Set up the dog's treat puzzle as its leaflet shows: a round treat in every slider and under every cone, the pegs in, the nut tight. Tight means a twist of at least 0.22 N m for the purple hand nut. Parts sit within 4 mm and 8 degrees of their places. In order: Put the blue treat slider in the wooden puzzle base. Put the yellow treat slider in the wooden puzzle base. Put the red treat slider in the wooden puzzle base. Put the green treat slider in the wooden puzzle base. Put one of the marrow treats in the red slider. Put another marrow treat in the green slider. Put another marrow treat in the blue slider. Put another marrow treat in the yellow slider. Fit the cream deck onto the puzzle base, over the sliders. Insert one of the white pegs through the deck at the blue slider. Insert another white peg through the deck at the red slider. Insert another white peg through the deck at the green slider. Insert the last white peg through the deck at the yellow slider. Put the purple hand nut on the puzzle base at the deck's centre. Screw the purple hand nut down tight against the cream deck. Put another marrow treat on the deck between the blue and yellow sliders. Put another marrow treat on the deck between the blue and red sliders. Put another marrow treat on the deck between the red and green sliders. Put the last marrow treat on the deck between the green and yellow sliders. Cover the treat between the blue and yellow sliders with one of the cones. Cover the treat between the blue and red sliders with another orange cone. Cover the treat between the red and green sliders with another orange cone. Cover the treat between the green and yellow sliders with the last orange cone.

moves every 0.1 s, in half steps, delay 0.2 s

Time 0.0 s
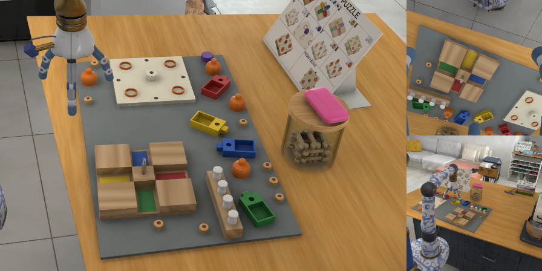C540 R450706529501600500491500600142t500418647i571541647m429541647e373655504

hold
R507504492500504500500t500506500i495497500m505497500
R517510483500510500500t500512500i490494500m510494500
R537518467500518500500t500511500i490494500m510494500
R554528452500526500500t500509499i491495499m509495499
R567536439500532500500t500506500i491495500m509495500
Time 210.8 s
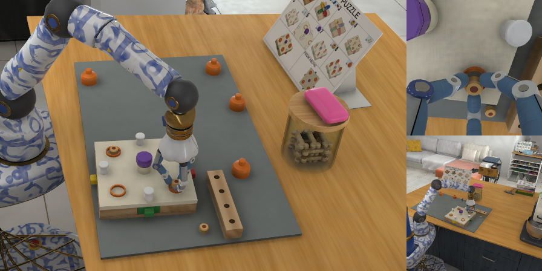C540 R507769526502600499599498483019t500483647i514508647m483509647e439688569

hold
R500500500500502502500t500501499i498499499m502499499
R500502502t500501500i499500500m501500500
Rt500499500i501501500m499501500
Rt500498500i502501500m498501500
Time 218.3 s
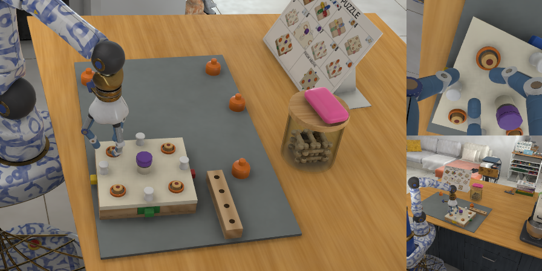C540 R464761549501600500600499508043t500471647i525515647m474515647e396676585

R470500608502498500500
R470500608
R470500606
R472500606
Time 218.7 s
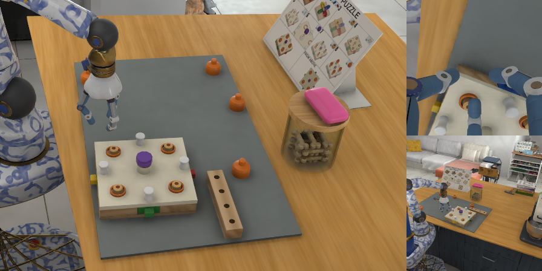C540 R458761572501600500600499509042t500471647i525515647m475515646e383678590

R472500606502498502500
R472500608e475506490
R470500606502500500500e483504489
R470498606e490502493
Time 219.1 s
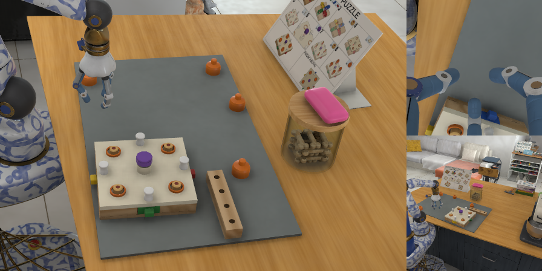C540 R452761595501600499599499510043t500471647i525515647m475515646e373681592

R472498608502498500500e500500498
R472500608e510498501
R472502606
R472504602
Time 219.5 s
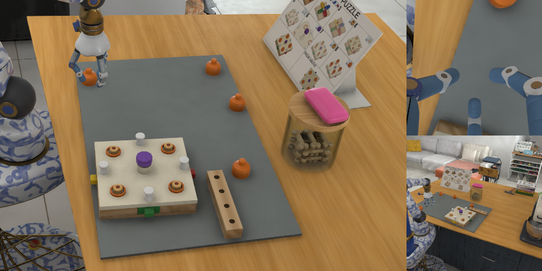C540 R446761618502600499599499511043t500471647i525515647m475515646e371681591

R475510596
R480522577
R486532555
R492532529
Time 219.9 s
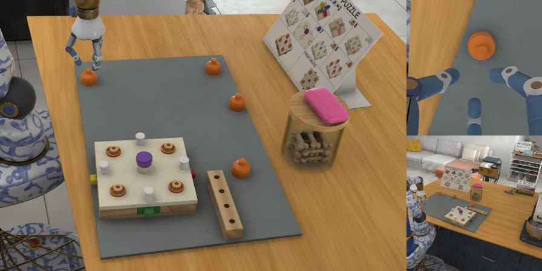C540 R441763639501600499599499511043t500471647i526515647m475515646e376680591

R497526512
R500514504
R500504502502498500500
hold
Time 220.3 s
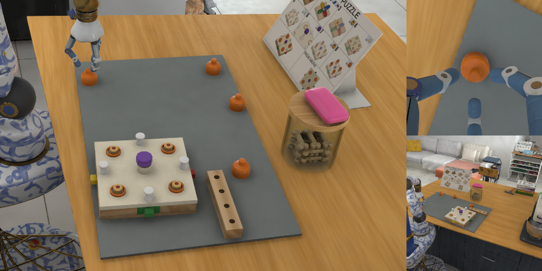C540 R439769644501600500599499511043t500471647i526515647m475515646e383678592

hold
R502506500t500504499i496498499m501499500
R502514500t500506499i494497499m503498500
R500520500t500506500
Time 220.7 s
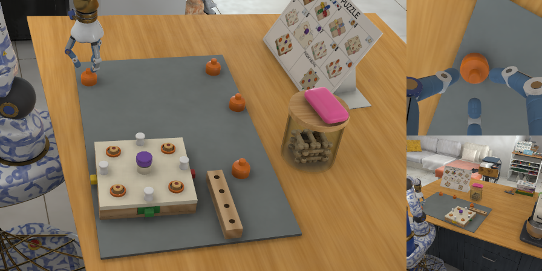C540 R439769645501600500599499512042t500471647i525515647m475515646e383678592

R500522500t500504500i496498500m503498500
R500518500t500504500i496498500m503498500
R502510500502500500500t500505500i496498500m503498500
R500504500t500505500i496498500m503498500
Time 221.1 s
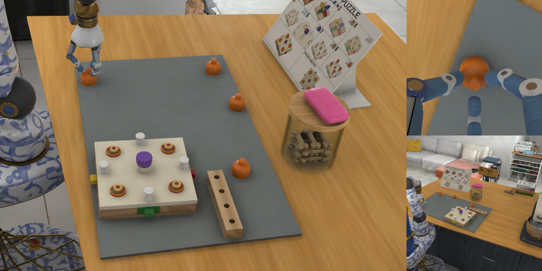C540 R439774645501600500599499512031t500478647i520512646m478513646e386678592

Rt500505500i496498500m503498500
Rt500505500i496497500m503498500
R500500500t500505500i496497500m503498500
Rt500505500i496497500m504498500
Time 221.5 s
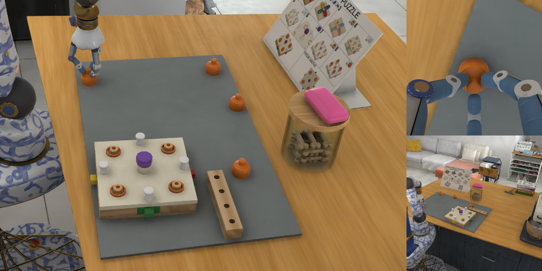C540 R439775645501600501599499512021t500484647i515509646m482511646e387678592

Rt500500499i500499500m504498500
Rt500499499i500500499m504498500
Rt500504499i495497498m502498499
Rt500509497i490495495m507496496
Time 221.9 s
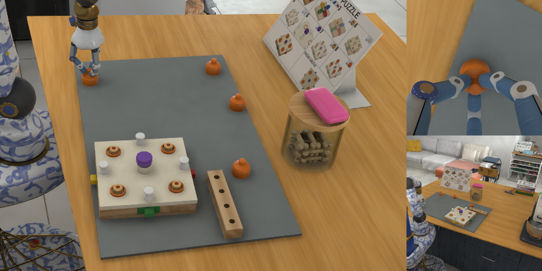C540 R439775645501600501599499512015t500486647i513508647m485509647e386678592

Rt500510496i488493494m509495494
Rt500508496
Rm509495495
hold
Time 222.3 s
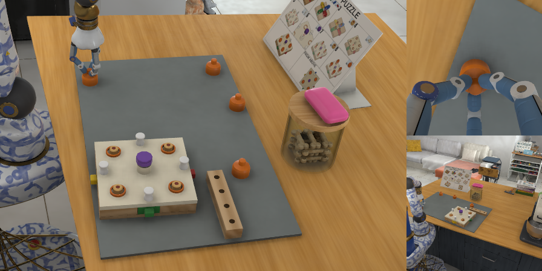C540 R439775645501600501599499512013t500488646i512507647m486508646e386678592

hold
R500484500t500506497i491494495m507497497
R502464496i492495496m506497498
R505442482t500505498i493495497m505498498
R511428465
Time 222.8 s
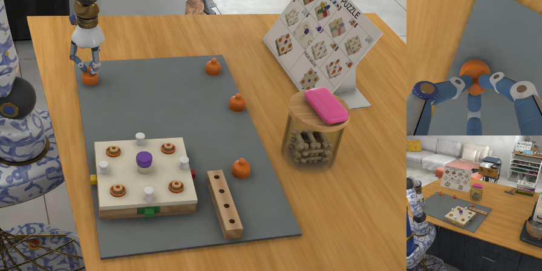C540 R439772645501600501599499512013t500488646i512507647m486509646e386678592

R519430439i492495496m507496497
R526444420t500506497e458512499
R529462406i491495495
R532476398498502502500
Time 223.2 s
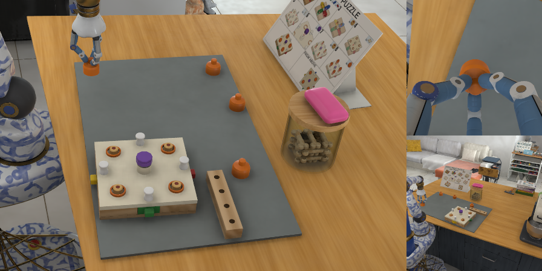C540 R442758635501600502599499512013t500488647i512508647m486509646e376680591

R534488394i492495496m507497497
R534496394
R534500394498500500500
R532500394
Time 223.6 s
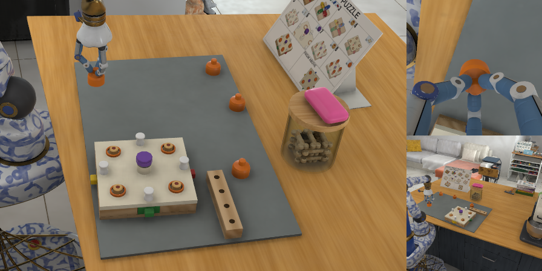C540 R449754613500600502599500511013t500488646i512508647m486509646e371681590

R532500394
R534500394
R534502392498500500500m506497497
R534502392
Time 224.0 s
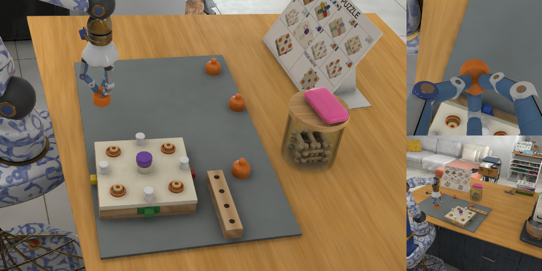C540 R455754591500600502599500511013t500488646i512508647m486509646e374680589

R534500392
R532502396m507497497
R529512406
R524522422498500502500
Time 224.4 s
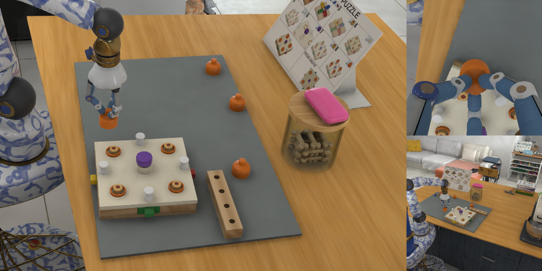C540 R462754568500600502599500511013t500488646i512508647m486509646e383678587

R516532451
R508538479
R500532494
R500522498
